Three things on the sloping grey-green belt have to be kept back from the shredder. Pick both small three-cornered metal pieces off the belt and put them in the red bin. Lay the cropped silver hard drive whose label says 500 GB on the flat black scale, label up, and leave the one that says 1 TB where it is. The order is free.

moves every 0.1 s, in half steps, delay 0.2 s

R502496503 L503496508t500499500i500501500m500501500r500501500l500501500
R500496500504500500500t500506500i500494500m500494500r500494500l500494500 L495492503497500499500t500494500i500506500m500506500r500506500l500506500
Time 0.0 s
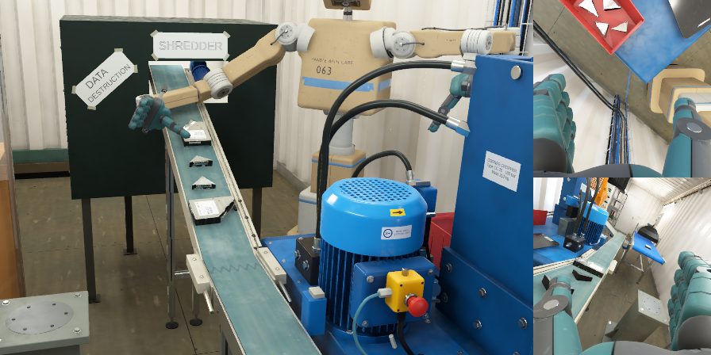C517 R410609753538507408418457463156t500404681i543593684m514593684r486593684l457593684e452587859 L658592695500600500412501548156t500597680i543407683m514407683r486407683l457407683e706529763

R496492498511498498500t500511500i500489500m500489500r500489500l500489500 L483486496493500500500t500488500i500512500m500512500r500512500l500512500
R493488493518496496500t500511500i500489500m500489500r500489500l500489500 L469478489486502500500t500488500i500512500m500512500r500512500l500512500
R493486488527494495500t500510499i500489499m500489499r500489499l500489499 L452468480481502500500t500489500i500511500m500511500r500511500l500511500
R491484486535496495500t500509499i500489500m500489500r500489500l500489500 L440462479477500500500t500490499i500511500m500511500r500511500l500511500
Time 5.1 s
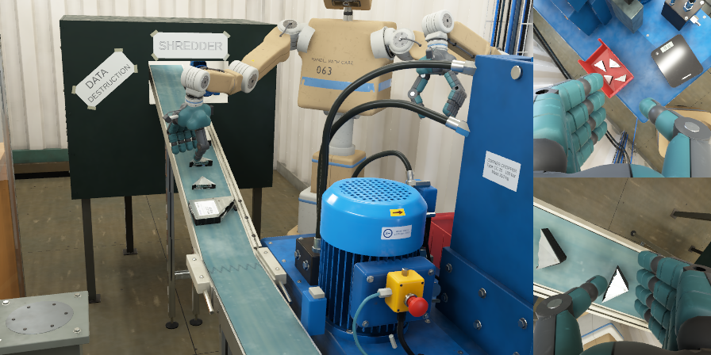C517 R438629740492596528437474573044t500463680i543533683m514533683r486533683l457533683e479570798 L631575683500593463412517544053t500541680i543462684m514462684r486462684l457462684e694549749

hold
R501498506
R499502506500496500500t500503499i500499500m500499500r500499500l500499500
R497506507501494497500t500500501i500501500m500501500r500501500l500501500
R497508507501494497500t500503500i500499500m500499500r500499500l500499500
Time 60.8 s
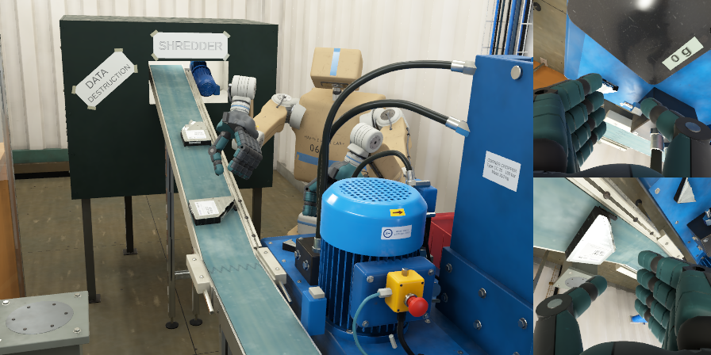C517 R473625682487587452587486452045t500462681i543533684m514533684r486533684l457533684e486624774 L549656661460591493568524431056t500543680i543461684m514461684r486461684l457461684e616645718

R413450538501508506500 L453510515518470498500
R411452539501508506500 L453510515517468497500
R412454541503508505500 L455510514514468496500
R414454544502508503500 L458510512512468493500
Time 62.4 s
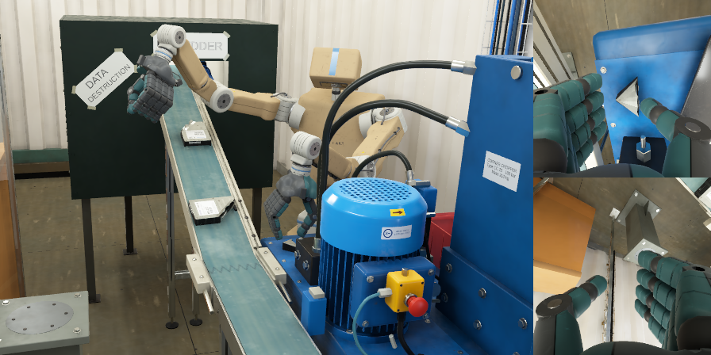C517 R398590719467585460574498433045t500462681i543533684m514533684r486533684l457533684e457587796 L523669666486599497597515520056t500543680i543461684m514461684r486461684l457461684e583637726

hold
hold
L504496502t500499500i500501500m500501500r500501500l500501500
L504500500
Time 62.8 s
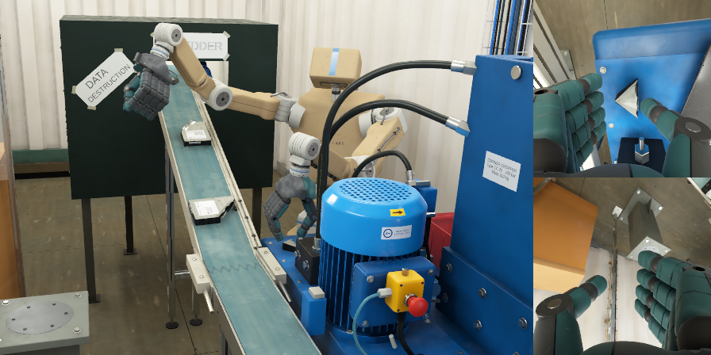C517 R396588720466585460574498432045t500462681i543533684m514533684r486533684l457533684e457586797 L523669666487599497597514522056t500543680i543461684m514461684r486461684l457461684e583637726

L505502497
L506504494
R505496504 L505506497
L504508500
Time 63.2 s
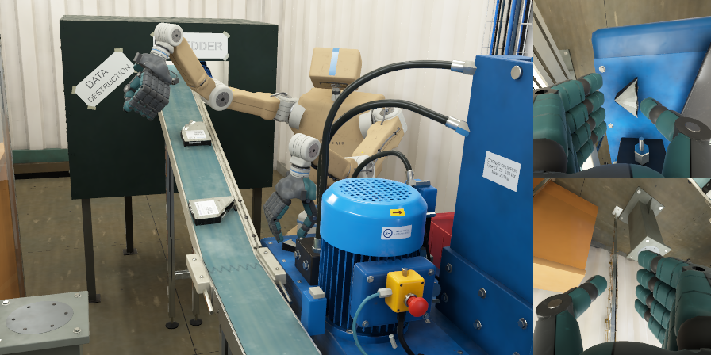C517 R396588720465585460574498432045t500462681i543533684m514533684r486533684l457533684e457587797 L523670665487599497597514522055t500542680i543461684m514461684r486461684l457461684e583637726

L504508500
L504508500
L504508502
L502508503
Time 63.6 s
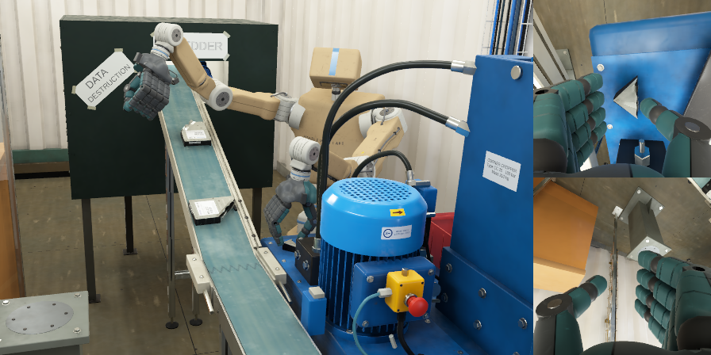C517 R396588720465585460574498432045t500462681i543533684m514533684r486533684l457533684e457586797 L523672664487599497597513522055t500542680i543462684m514462684r486462684l457462684e583637726

L502506503
L504506502
L504508502
L502508503
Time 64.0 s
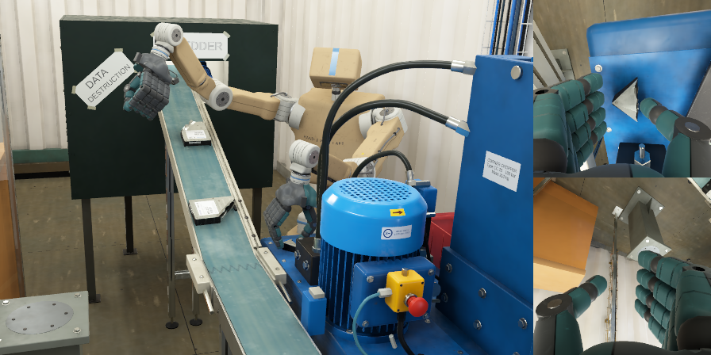C517 R396588720465585460574498432045t500462681i543533684m514533684r486533684l457533684e457586797 L524675664487599497597513522055t500542680i543462684m514462684r486462684l457462684e583638726

L502508503
L504508502
L504508502
L504496502
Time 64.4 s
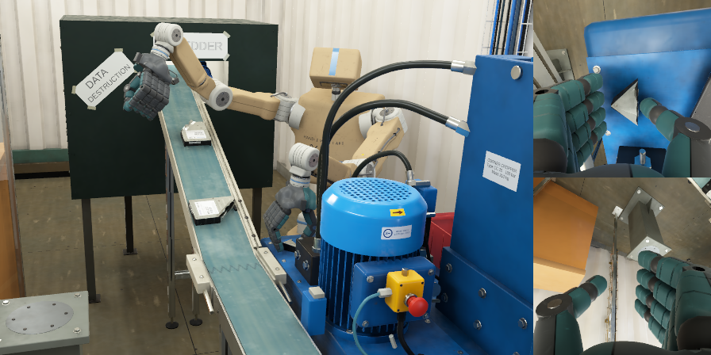C517 R396588720465585460574498432045t500462681i543533684m514533684r486533684l457533684e457586797 L523677664487599497597513522055t500542680i543462684m514462684r486462684l457462684e583639726

R507498503
hold
hold
hold
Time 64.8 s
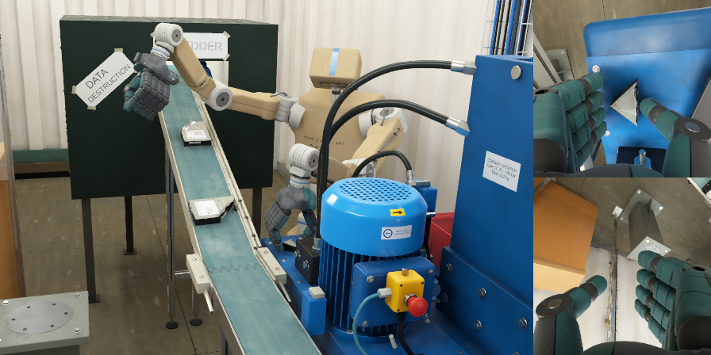C517 R396588720465585460574498432045t500462681i543533684m514533684r486533684l457533684e457587797 L524677664487599497597513522054t500542680i543462684m514462684r486462684l457462684e583639726

hold
L503498505t500497500i500504500m500504500r500504500l500504500
L506498506t500495500i500506500m500506500r500506500l500506500
hold
L503498505t500495500i500506500m500506500r500506500l500506500
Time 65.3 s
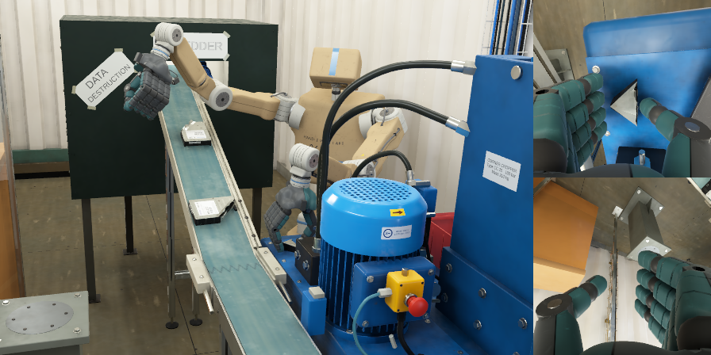C517 R396588720465585460574498432045t500462681i543533684m514533684r486533684l457533684e457587797 L524677664487599497597514522054t500541680i543462684m514462684r486462684l457462684e584640726

L503498505t500495500i500506500m500506500r500506500l500506500
L506498506t500495500i500506500m500506500r500506500l500506500
L507498503t500495500i500506500m500506500r500506500l500506500
L507498503t500495500i500506500m500506500r500506500l500506500
